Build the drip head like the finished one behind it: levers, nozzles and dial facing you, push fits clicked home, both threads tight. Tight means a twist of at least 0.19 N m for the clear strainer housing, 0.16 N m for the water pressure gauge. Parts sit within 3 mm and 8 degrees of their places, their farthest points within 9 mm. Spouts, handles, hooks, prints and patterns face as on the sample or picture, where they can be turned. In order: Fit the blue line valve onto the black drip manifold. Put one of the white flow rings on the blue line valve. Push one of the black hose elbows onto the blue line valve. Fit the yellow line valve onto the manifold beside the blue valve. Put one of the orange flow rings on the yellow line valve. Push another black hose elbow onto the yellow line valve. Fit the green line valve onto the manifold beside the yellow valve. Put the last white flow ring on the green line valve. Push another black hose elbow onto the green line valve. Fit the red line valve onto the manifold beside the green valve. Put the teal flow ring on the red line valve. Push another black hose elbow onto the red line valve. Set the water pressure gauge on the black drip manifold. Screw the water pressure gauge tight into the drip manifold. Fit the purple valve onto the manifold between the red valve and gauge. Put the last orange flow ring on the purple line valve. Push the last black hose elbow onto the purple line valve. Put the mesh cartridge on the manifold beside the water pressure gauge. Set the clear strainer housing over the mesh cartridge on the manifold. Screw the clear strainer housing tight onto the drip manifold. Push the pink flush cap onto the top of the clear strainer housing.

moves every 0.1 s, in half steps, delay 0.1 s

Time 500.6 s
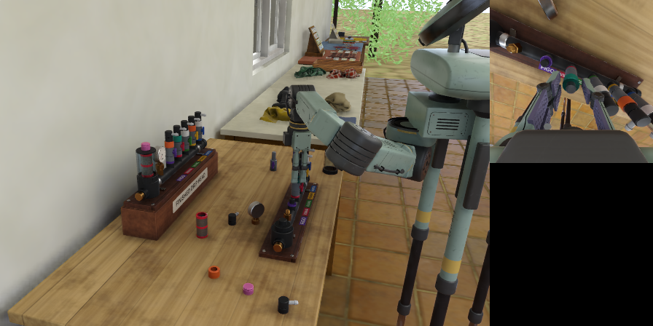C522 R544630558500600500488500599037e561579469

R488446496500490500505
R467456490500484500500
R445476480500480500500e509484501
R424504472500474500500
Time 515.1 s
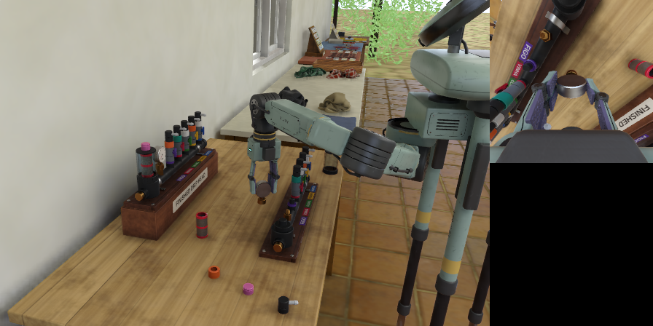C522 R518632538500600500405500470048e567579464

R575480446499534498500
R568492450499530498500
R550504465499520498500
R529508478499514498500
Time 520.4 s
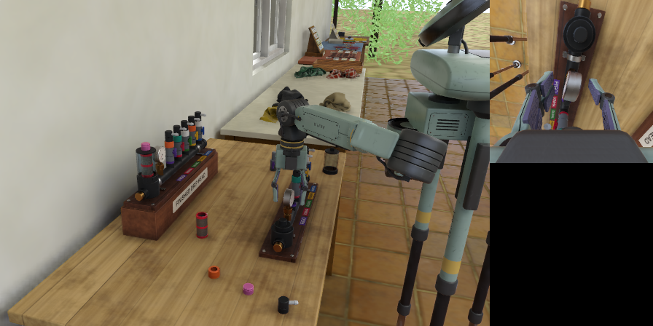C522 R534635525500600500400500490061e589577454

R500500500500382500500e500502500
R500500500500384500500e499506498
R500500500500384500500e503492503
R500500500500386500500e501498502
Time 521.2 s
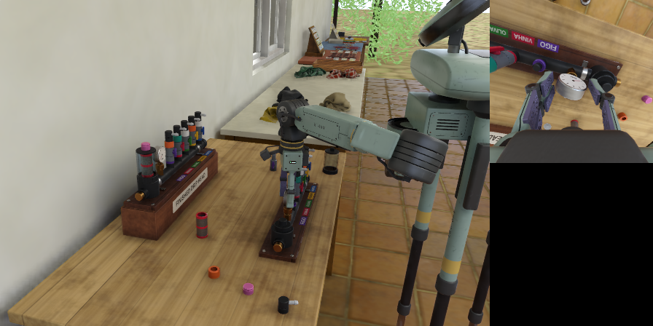C522 R534635525500600500510500400061e589577453

R500500500500384500500e498504501
R500500500500384500500e503492503
R500500500500388500460e500500500
R500500500499418498460e498500501
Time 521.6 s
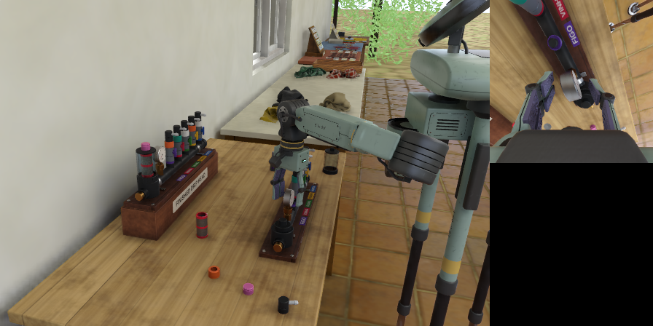C522 R534635525500600500585500448060e590577453

R501500502500462500460
R501500502500490500460
R501498502500500500463
hold
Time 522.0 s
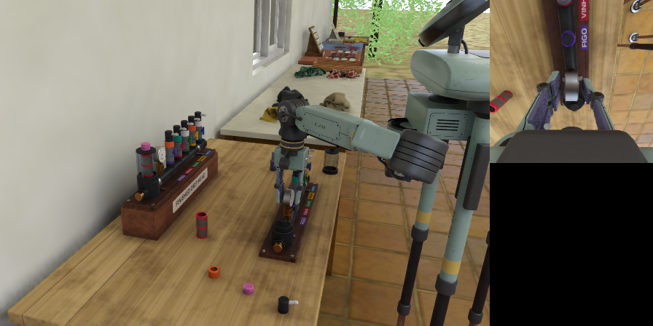C522 R534635525500600500593500464033e590577453

hold
hold
hold
hold
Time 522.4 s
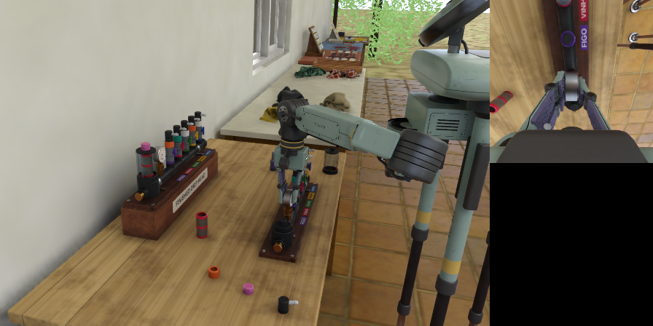C522 R534634525500600500593500463019e589577453

hold
R500500500500546500500
R500500500500592500500
R500500500500614500500
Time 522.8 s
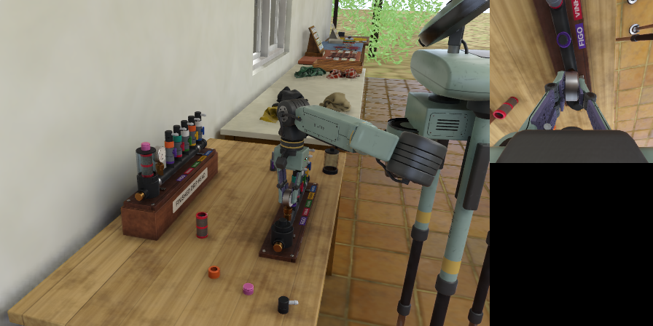C522 R534635525500600500577500436019e588581453

R500500500500614500500e476558491
R500500500500616500500e484538495
R500500500500616500500e493516498
R500500500500616500500e500498500
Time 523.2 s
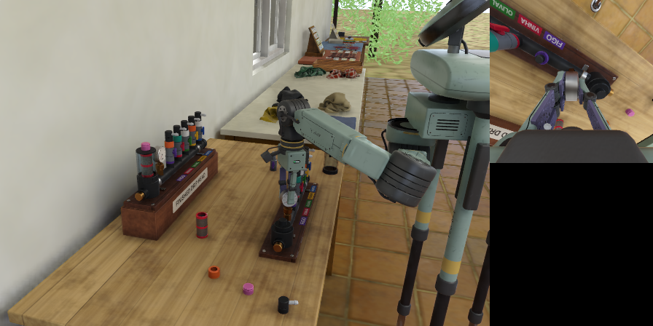C522 R535635525500600500505500400019e584588452

R498500501502618499500e498502501
R498500501502618499500e503490501
R498500501502618499500e498502501
R499500503502616499500e502496499
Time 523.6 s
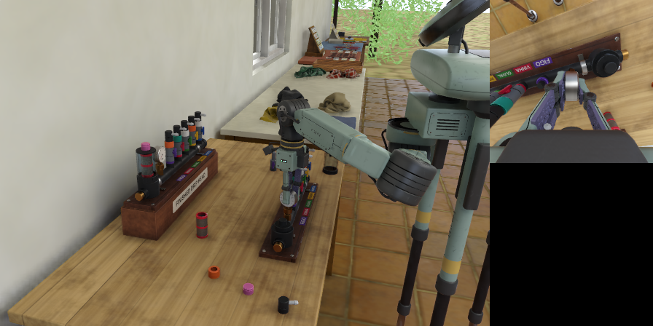C522 R534635525500600500429500430019e585588452

R501500502502616499500e496506501
R501500502502618499500e501496502
R501500502502616499500e497510499
R501500502502614499500e500502500
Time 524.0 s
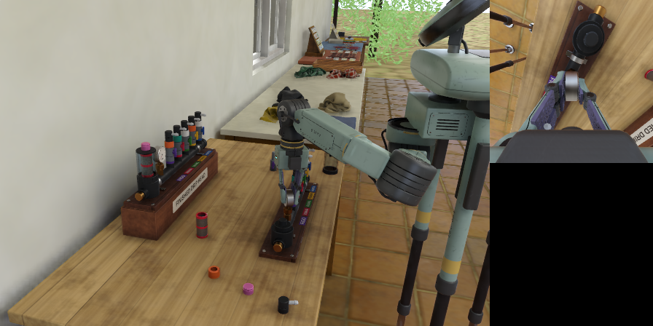C522 R534635525500600499400500494019e585588452

R501500502501618497500e496508499
R501500502502618499500e501496502
R501500502502618499500e496508501
R501500502499618498500e500496500
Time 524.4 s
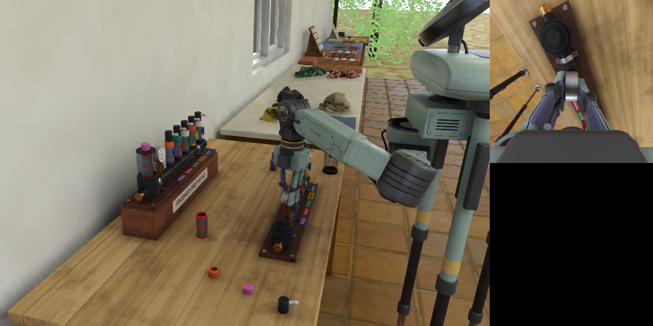C522 R534635525499600500437500577019e585589451

R501500502499618498500e496506499
R501500502500618500500e501494502
R501498502499612498500e496504499
R501498502499584498500
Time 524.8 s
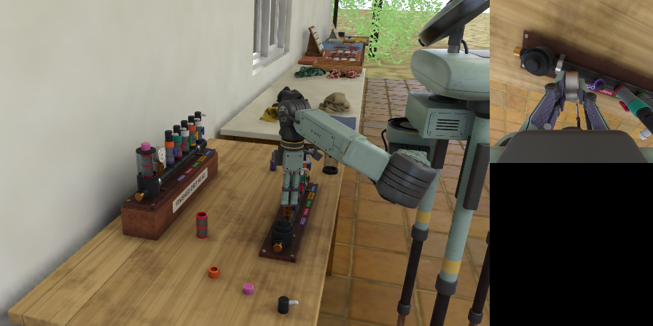C522 R534635525499600500504500600019e585589451

R501498502500552500540
R503498501500524500540
R503500501499508498540
R500500500499500498536
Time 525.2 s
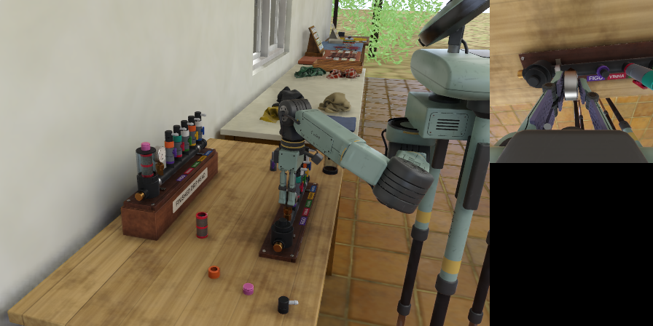C522 R535635526499600500537500593033e583592451

hold
R500500500500500500500
hold
hold
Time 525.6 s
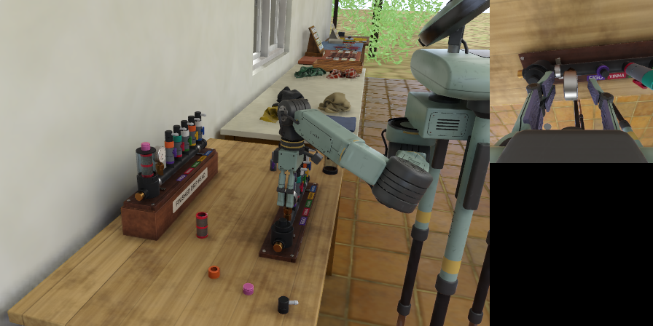C522 R534635526500600500537500593061e583592451

R499500498500498500500
R499500498500488500500
R500500500500470500500
R500500500500436500500
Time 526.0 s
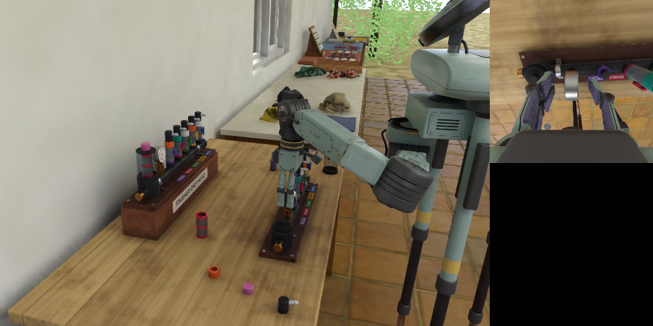C522 R534635525500600500528500596061e584591451

R500500500500404500500e519450506
R500500500500388500500
R500498500500382500500
R500498500500384500500
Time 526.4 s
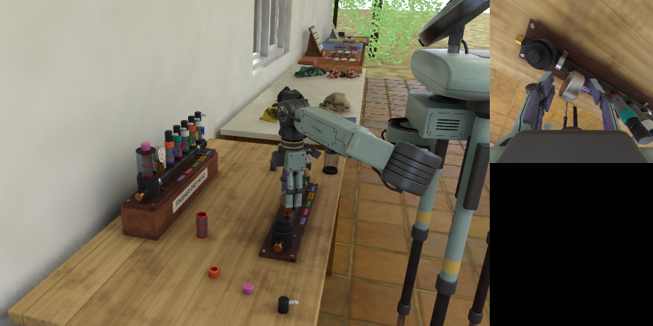C522 R534635525500600500455500589061e588580453

R500500500500384500500e508478506
R500500500500382500500e504492501
R500500500500384500500e500502500
R499500498500382500500e499506498
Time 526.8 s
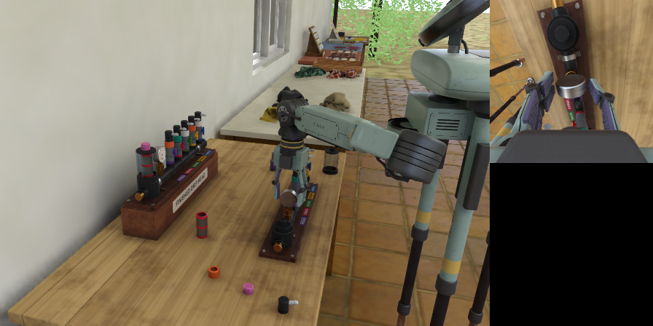C522 R534635525500600500404500527061e589576454

R500500500500382500500e500502500
R500500500500386500500e497506499
R500500500500384500500e500500500
R500500500500384500500e500502500
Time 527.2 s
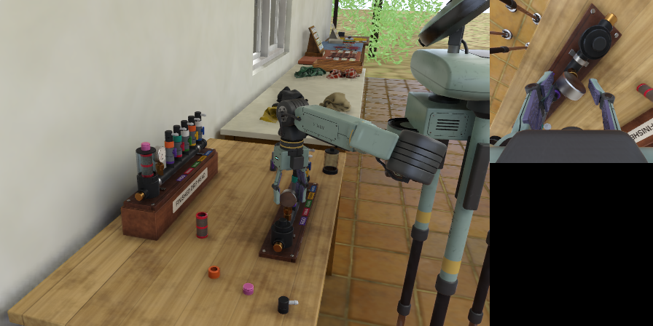C522 R534635525500600500410500456061e589577453

R500500500498384501500e503490503
R500500500500382500500e501498502
R500500500500382500500e499504498
R500500500500384500500e500502500
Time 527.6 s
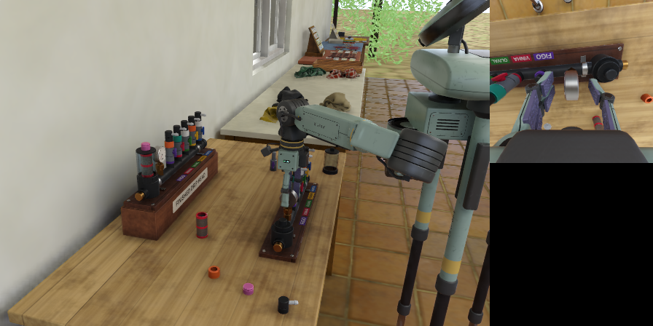C522 R534635525500600500483500401061e589577453

R500500500500384500500e498504501
R500500500500384500500e500500500
R500500500500384500500e497506499
R500500500499384498500e503490503
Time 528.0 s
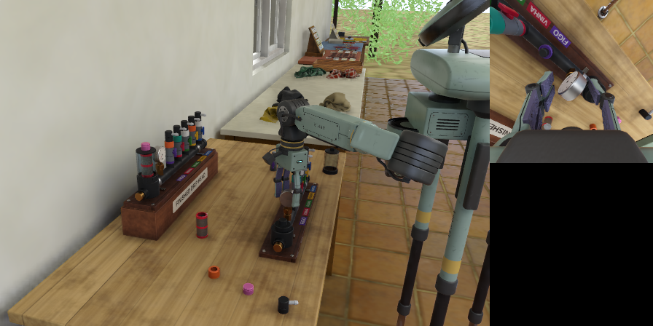C522 R534635525500600500553501415061e589577453

R500500500499390498477e500498500
R500500500500430500500
R500500500500472500500
hold
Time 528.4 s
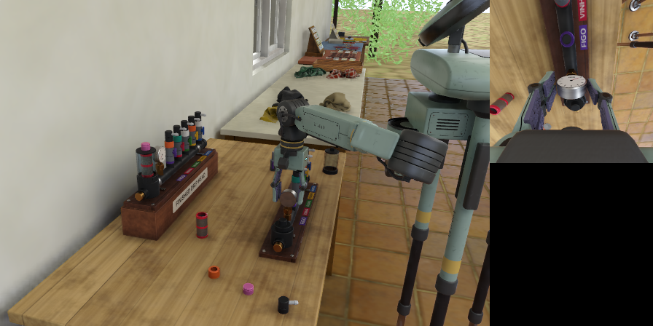C522 R534635525500600501593500462052e589577453

R500500500500500500500
hold
hold
hold
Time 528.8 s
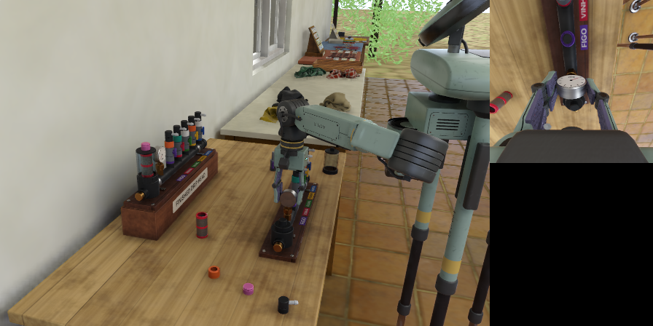C522 R534635525500600500593500463049e589576453

hold
R500500500500546500500e489528493
R500500500500592500500
R500500500500616500500
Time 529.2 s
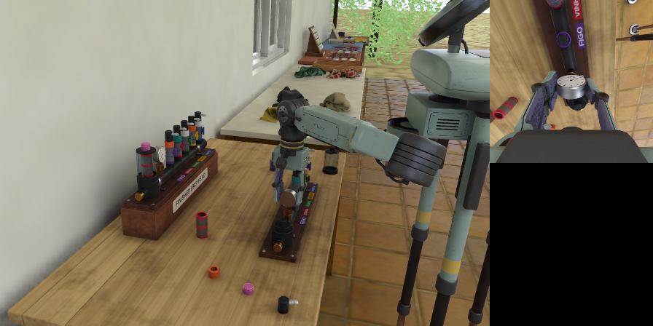C522 R534635525500600500583500445048e589578453

R500500500500618500500
R500500500502618499500e486534496
R500500500502614499500e495516497
R500500500502616499500e501496502
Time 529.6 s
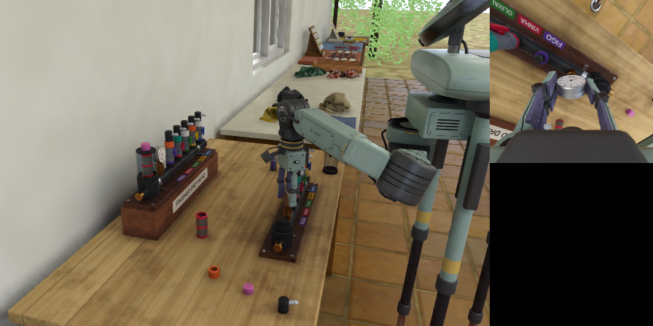C522 R534635525500600500505500400048e584588452

R500500500502618499500e498504501
R500500500502618499500e503494501
R501500502502616499500
R501498502502614499500e500500500
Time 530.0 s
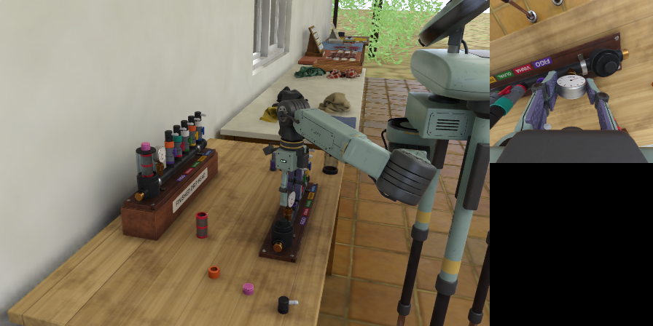C522 R534635525500600499429500429048e584588452

R501498502502618499500e499506498
R501498502502616499500e503494501
R501498502501616497500e496506499
R501498502501616497500e500496500
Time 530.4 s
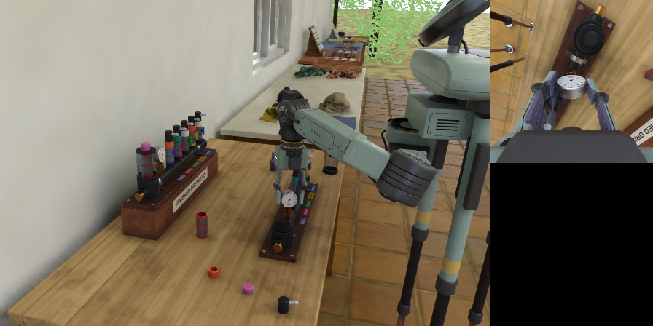C522 R534635525500600499400500494048e585588452

R501498502499618498500e495510497
R501498502499616498500e497494503
R501498502499618498500e500496500
R501498502500618500500e503486503
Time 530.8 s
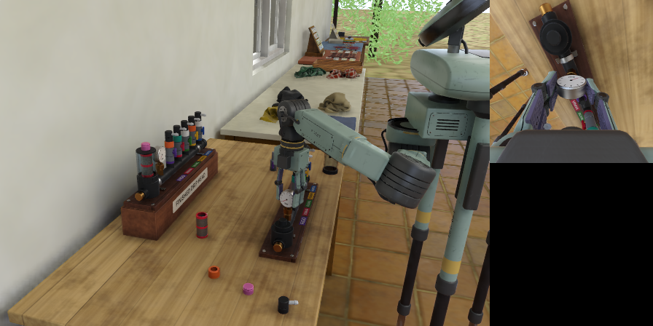C522 R534635525499600500437500578048e585588451

R501498502500616500500e498502501
R501498502500616500500e500498500
R501498502500610500500
R501498502500584500500
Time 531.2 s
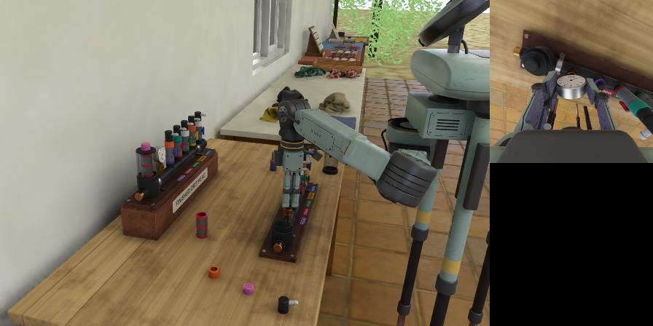C522 R534635525499600500505500600048e585588451

R501498502500550500512e492516501
R501498502500524500500
hold
hold
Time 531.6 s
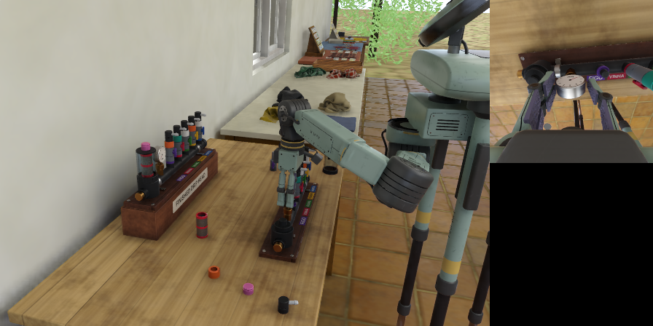C522 R534635526499600500537500593061e583591451

R499500498500498500500
R500500500500488500500
R500500500500470500500
R500500500500436500500
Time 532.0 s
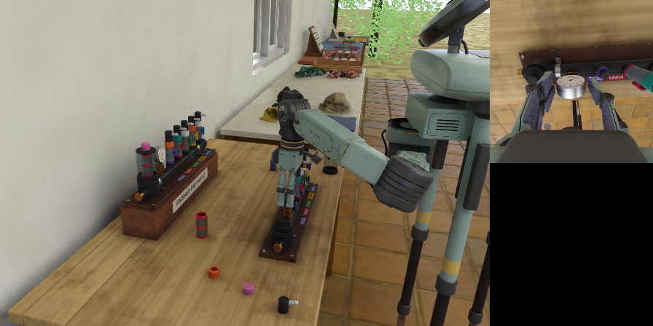C522 R534635526499600500528500596061e584590451

R501500497500404500500
R500500500500388500500
R500500500500384500500e522442510
R500500500500384500500
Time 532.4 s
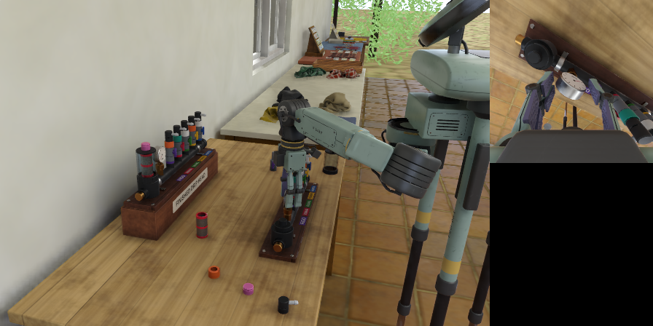C522 R534635526500600500455500589061e587581453

R500498500500384500500e511470507
R500500500500384500500e503490503
R500500500500386500500e499504498
R500500500500382500500e499508496
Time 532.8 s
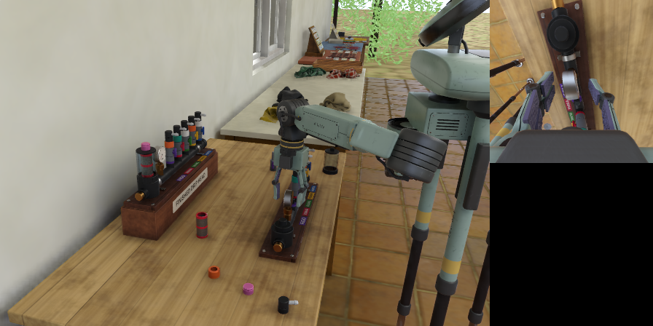C522 R534635526500600499407500537061e589576454

R500498500500384500500e500500500
R499500498500384500500e499506498
R500500500500384500500e504494501
R500500500500384500500e500500500
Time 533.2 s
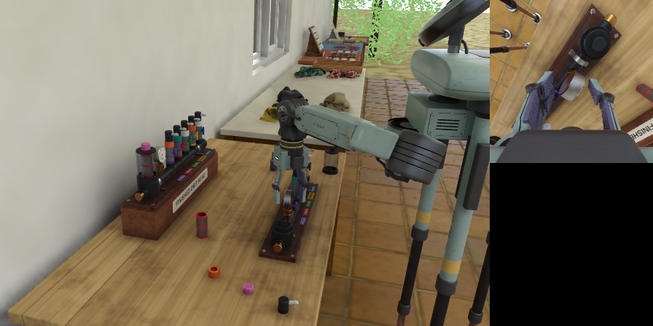C522 R534635525500600500415500447061e589577453

R500500500500382500500e503496501
R500500500500384500500e499504498
R500500500500384500500e497508499
R500500500500386500500e500502500
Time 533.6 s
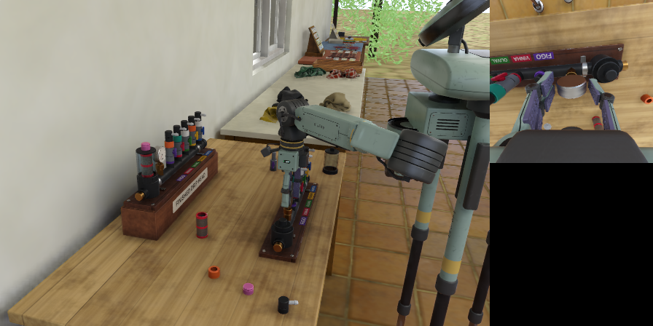C522 R534635525500600500482500402061e589577453

R500500500500382500500e500504500
R500500500499384498500e503490503
R500500500500384500500e500500500
R500500500498384501500e502496499
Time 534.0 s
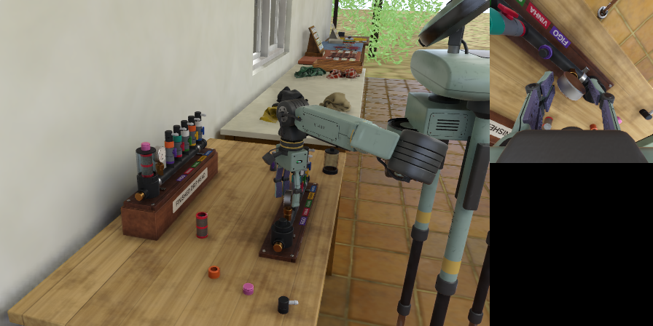C522 R534635525500600500552500415061e589577453

R500500500500390500460e497506499
R500500500499430498460
R500500500500468500460
R500500500500494500460
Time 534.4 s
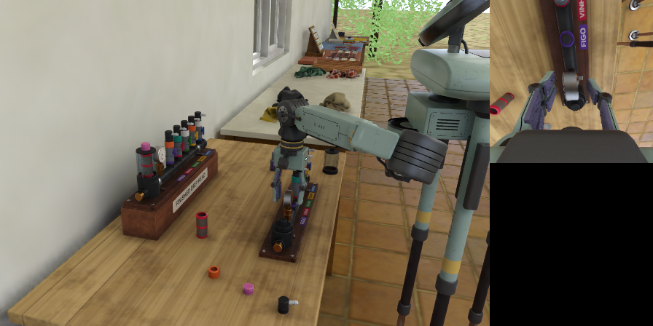C522 R534635525500600500593500463048e589576454

R500500500500500500461
hold
hold
hold
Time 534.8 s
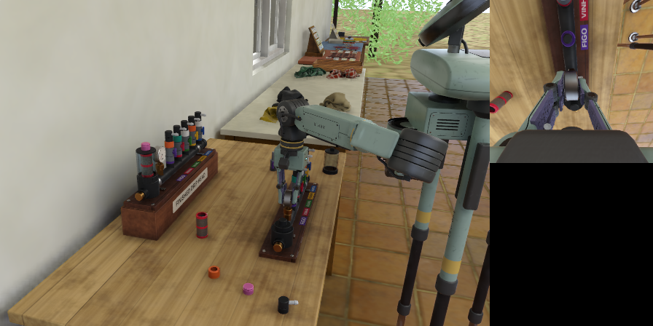C522 R534635525500600500593500463020e589576454

hold
R500500500500546500500e489530493
R501500502500592500500
R501500502502616499500
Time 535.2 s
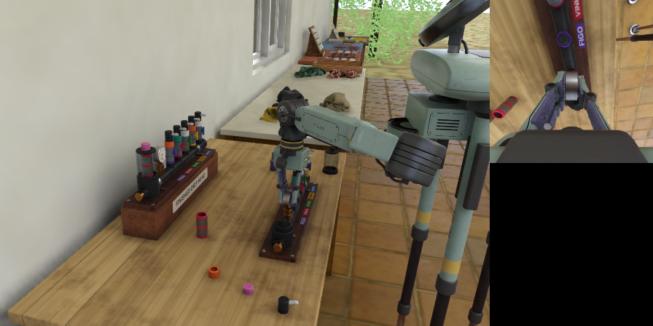C522 R534635525500600500583500444019e589578453

R501500502502616499500
R500500500502618499500e488532496
R500498500502618499500e496518495
R500498500502618499500e502498499
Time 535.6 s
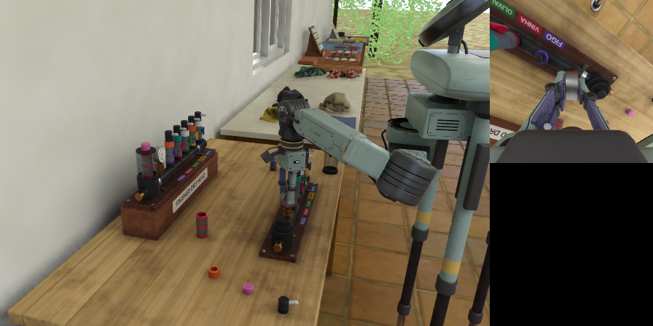C522 R534635525500600500515500401019e585588452

R501498502502618499500e498502501
R501498502502614499500e501496502
R500498500502618499500e497510499
R500498500502616499500e501496502
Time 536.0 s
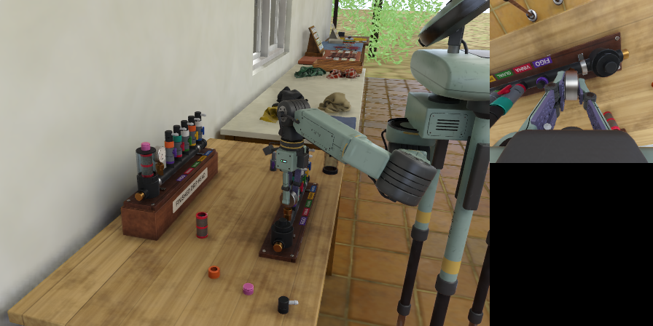C522 R534635525500600500437500423019e585588452

R500498500501616497500e497504499
R501498502501616497500e498498501
R500498500499618498500e496506499
R500498500500614500500e501496502
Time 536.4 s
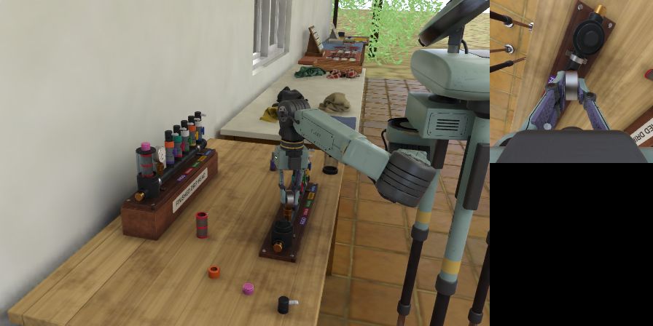C522 R534635525500600500400500506019e584589452

R500498500499614498500e500496500
R501498502499616498500e501488502
R501498502500616500500e498500501
R500498500500618500500e501496502
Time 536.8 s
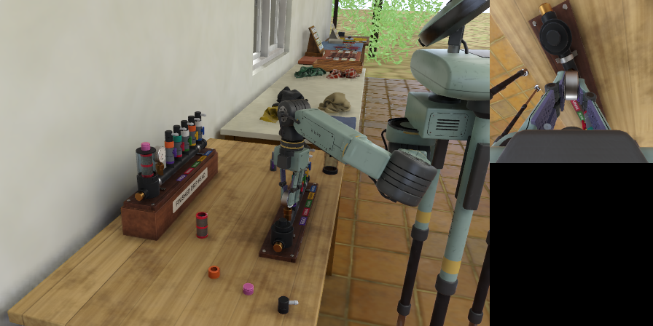C522 R534635525499600500429500570019e585588452

R500498500499618498500e496502501
R500498500500618500500e499498503
R501498502500612500500
R501498502500584500500
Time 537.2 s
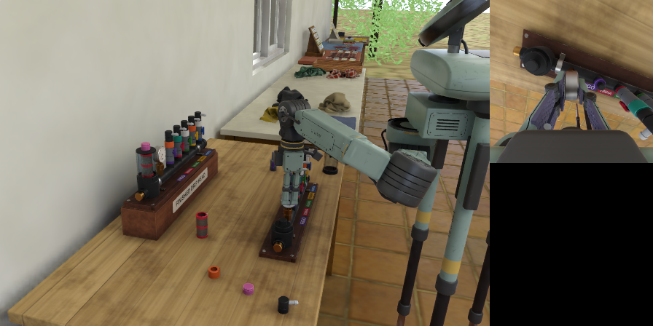C522 R534635525499600500514500599019e584590451

R501498502500550500540e492514501
R501498502500524500540
R500498500500508500540
hold
